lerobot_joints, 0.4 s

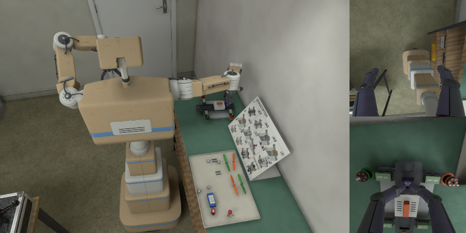R joints 59 73 -73 57 -74 0 -107, 295 -637 70, 0 0 -100, -100 1 0, 6, tips 0 -12 146, 0 10 147. L joints 124 13 -117 101 -65 29 -94, 383 144 279, 0 0 -100, 0 -100 0, 126, tips 0 75 146, 0 -74 147. Torso joints 621. Base. Camera -858 -151 1293, 66 -6 -75, -10 -99 -1
{"right_j1.pos": 58.6, "right_j2.pos": 73.3, "right_j3.pos": -73.1, "right_j4.pos": 57.3, "right_j5.pos": -73.9, "right_j6.pos": -0.2, "right_j7.pos": -106.5, "right_grip.pos": 5, "right_thumb_x.pos": 0.0, "right_thumb_y.pos": -12.1, "right_thumb_z.pos": 145.6, "right_index_x.pos": 0.0, "right_index_y.pos": 10.4, "right_index_z.pos": 146.5, "left_j1.pos": 124.5, "left_j2.pos": 12.6, "left_j3.pos": -117.4, "left_j4.pos": 100.6, "left_j5.pos": -65.1, "left_j6.pos": 29.2, "left_j7.pos": -93.6, "left_grip.pos": 100, "left_thumb_x.pos": 0.0, "left_thumb_y.pos": 74.5, "left_thumb_z.pos": 146.0, "left_index_x.pos": 0.0, "left_index_y.pos": -74.1, "left_index_z.pos": 146.5, "t1.pos": 620.5, "forward.pos": 0.0, "left.pos": 0.0, "turn_left.pos": 0.0}

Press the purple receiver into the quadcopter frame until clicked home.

{"right_j1.pos": 57.9, "right_j2.pos": 72.7, "right_j3.pos": -73.3, "right_j4.pos": 56.5, "right_j5.pos": -72.8, "right_j6.pos": 0.1, "right_j7.pos": -106.8, "right_grip.pos": 3, "right_thumb_x.pos": 0.0, "right_thumb_y.pos": -10.3, "right_thumb_z.pos": 145.8, "right_index_x.pos": 0.0, "right_index_y.pos": 9.4, "right_index_z.pos": 146.5, "left_j1.pos": 124.5, "left_j2.pos": 12.6, "left_j3.pos": -117.4, "left_j4.pos": 100.6, "left_j5.pos": -65.1, "left_j6.pos": 29.2, "left_j7.pos": -93.6, "left_grip.pos": 100, "left_thumb_x.pos": 0.0, "left_thumb_y.pos": 74.5, "left_thumb_z.pos": 146.0, "left_index_x.pos": 0.0, "left_index_y.pos": -74.1, "left_index_z.pos": 146.5, "t1.pos": 620.5, "forward.pos": 0.0, "left.pos": 0.0, "turn_left.pos": 0.0}
